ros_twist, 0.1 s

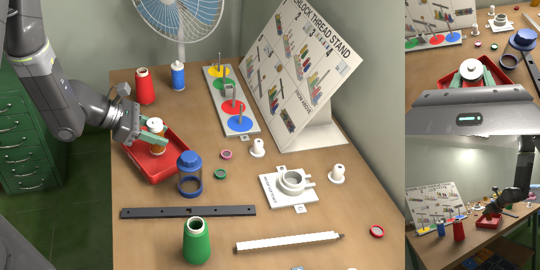R 543 -41 71, 59 -58 -55, -70 -71 0, 39. Base. Camera 75 -550 703, 57 46 -68, 63 -78 -1

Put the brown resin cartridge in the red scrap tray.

twist: {linear: {x: 0.001, y: -0.001, z: -0.042}, angular: {x: 0.00, y: 0.00, z: 0.00}}
gripper: {position: 0.028}
cmd_vel: {linear: {x: 0.000, y: 0.000}, angular: {z: 0.00}}
